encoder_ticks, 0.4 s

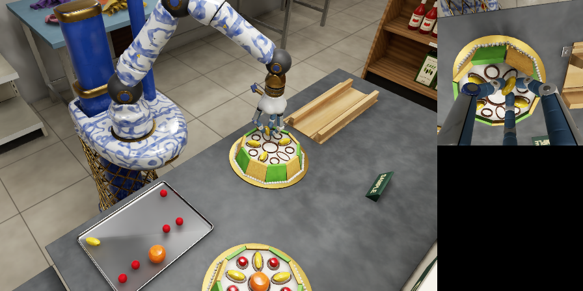R joints -57 29 -23 96 13 57 -24, 424 307 936, 0 0 -100, 59 81 0, 20, tips 0 -18 146, 16 9 146, -16 9 146. Torso joints 495. Base. Camera 940 -403 1675, -53 49 -69, 68 74 1
1396,2380,1788,3144,2195,2699,1777,20,0,-18,146,16,9,146,-16,9,146,495,0,0,2048

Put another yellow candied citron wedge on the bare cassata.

1402,2395,1796,3154,2200,2674,1768,6,0,-16,146,15,8,146,-15,8,146,495,0,0,2048
